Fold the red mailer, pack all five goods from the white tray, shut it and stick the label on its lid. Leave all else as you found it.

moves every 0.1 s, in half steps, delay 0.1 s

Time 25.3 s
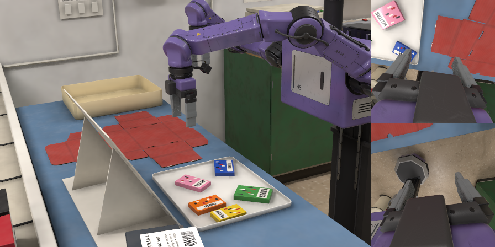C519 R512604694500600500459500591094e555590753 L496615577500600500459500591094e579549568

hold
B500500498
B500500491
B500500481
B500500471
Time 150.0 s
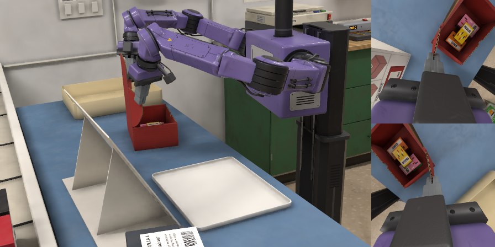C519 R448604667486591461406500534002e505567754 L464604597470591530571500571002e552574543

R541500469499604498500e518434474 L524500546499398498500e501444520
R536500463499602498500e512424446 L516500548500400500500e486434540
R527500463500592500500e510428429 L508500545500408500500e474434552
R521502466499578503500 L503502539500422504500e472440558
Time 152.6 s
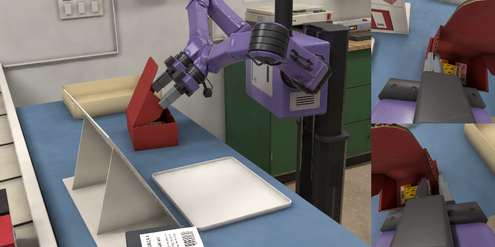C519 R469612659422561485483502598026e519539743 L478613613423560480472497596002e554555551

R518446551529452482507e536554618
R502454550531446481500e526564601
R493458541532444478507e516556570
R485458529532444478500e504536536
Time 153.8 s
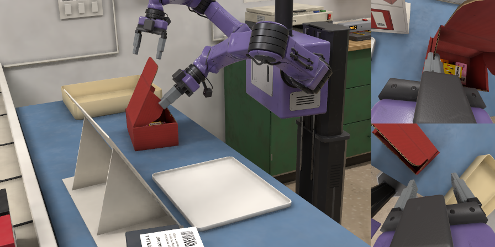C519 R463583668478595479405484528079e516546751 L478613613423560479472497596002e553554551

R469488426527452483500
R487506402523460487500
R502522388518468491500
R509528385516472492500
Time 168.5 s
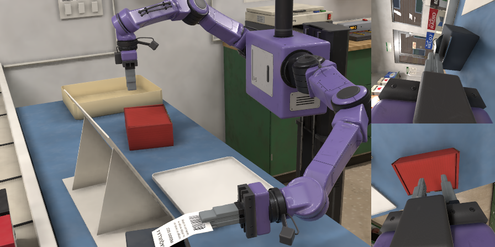C519 R452605639500600500481500598035e508549702 L505620450402505480505600501000e603593528

L511470504e518484505
L512472503e516478501
L512472506e513478505
L508476503e511484504
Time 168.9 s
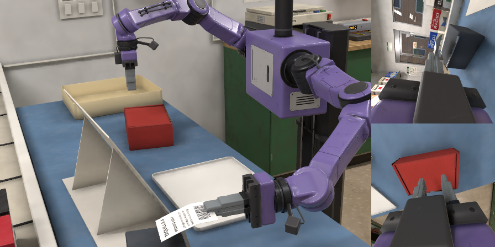C519 R452605639500600500481500598035e507549702 L508615451402505480505600501000e607590529

L504488503e505494502
Le501498502
hold
hold
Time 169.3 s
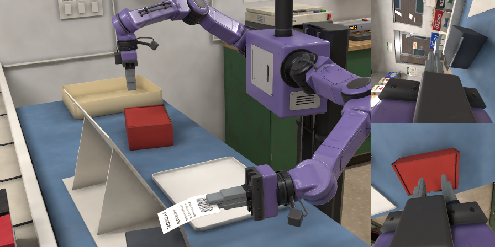C519 R452605639500600500481500598035e507549702 L509612451402505480505600501000e608588529

L523480535
L545464572499500498500e581422530
L546456602500500496500
L528462615501502493500
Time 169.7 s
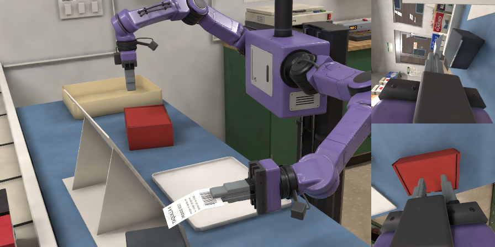C519 R452605638500600500481500598035e507549702 L512609456402505480505600501000e616582532

L498474621501506493500
L475484620501508493500
L457492618501510493500
L450494619500510491500
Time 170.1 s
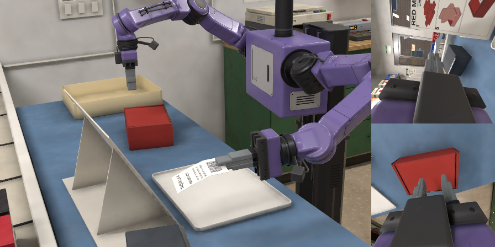C519 R452605639500600500481500598035e507549702 L514603478402510481510600501000e629571539

L449492620500510491500
L449494620502510490500
L449494617503510492500
L449496615501508493500
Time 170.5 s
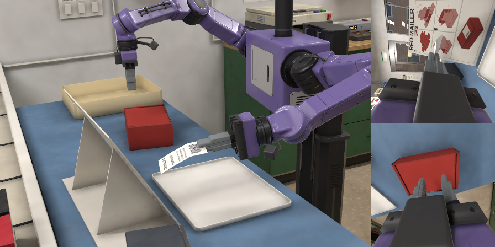C519 R452605639500600500481500598035e507549702 L504602501402515487515599501000e631570541

L449494615501508493500
L449494615500510491500
L449494615500510491500
L449496617500508491500
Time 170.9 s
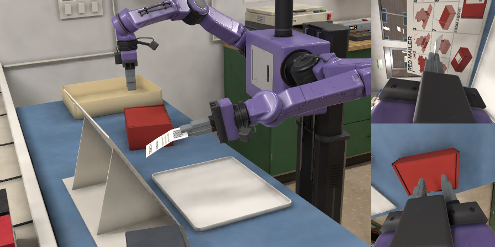C519 R452605639500600500481500598035e507549702 L494601523402520493521598500000e630575539

L449494617501508493500
L451496616501508493500
L454498617502510495500
L457502618501508497500
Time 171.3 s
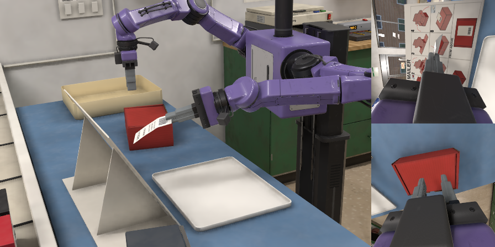C519 R452605639500600500481500598035e508549702 L485600545403526498526597499000e621582533

L459506619502508499500
L465510621501508502500
L469516621499508503500
L472518622500508504500e404546495
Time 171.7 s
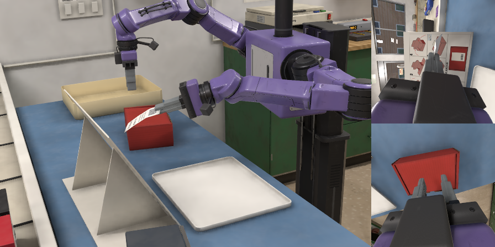C519 R452605639500600500481500598035e508549702 L477601568404527503527596499000e605589529

L476520622501506506500e399556502
L481520622502502508500
L487516621500498509500
L491518622500494509500
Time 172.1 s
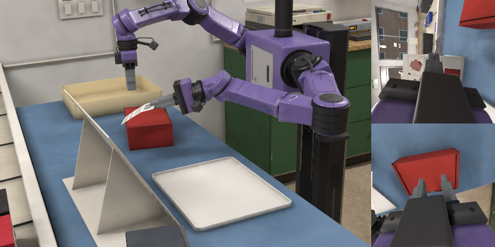C519 R452605639500600500481500598035e508549702 L472605591403524507523597498000e585599529

L498516621500488509500e374578560
L504516620500484509500e375588582
L509514617499480512500
L511514617499478512500e386564614
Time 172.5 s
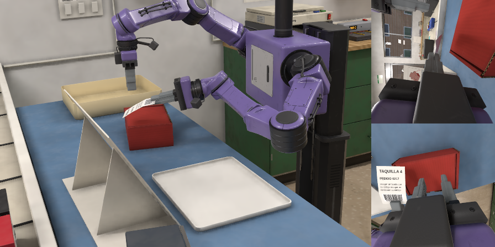C519 R452605639500600500481500598035e508549702 L471608614402518501518598499000e562613539

L512518618499478512500e390536623
L509520613498480510500e403514622
L503528585499486507500e433502592
L497532550500492504500e461494554
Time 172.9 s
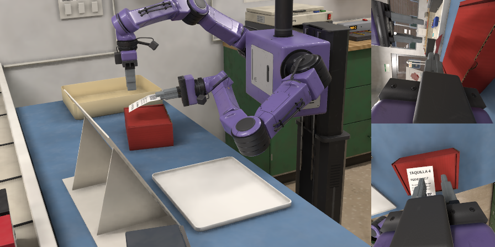C519 R452605639500600500481500598035e507549702 L473612636402511487511599501000e541622562

L496526520e484494523
Le494496507
L500502500500500500500
hold
